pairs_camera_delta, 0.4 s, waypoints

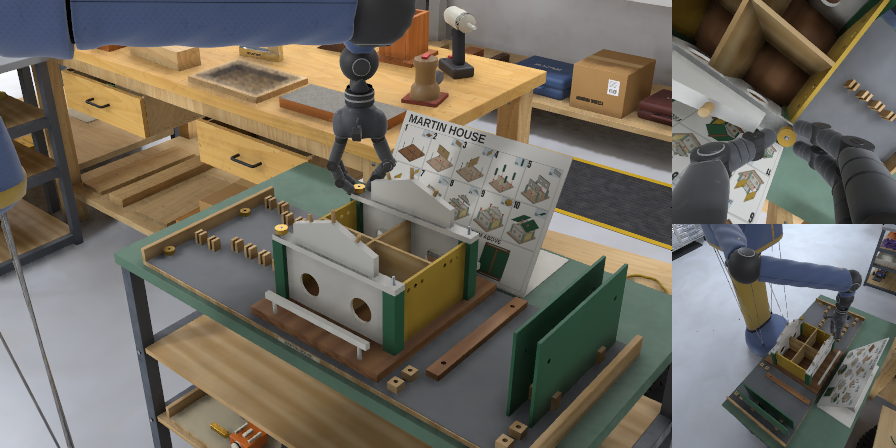R 52 -87 1744, 3 87 49, -98 -6 16, 21, tips 0 -22 176, 15 21 177, -15 23 178. Base. Camera 968, -3 -87 -49

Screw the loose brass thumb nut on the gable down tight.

position x=+0 y=-1 z=+3 rotation rx=-1.1 ry=-31.7 rz=-17.5 grip=+3 thumb thumb_x=+0 thumb_y=-2 thumb_z=+0 index index_x=+0 index_y=+2 index_z=+1 middle middle_x=+0 middle_y=+0 middle_z=+0 | base forward=+0 left=+0 turn_left=+0.0
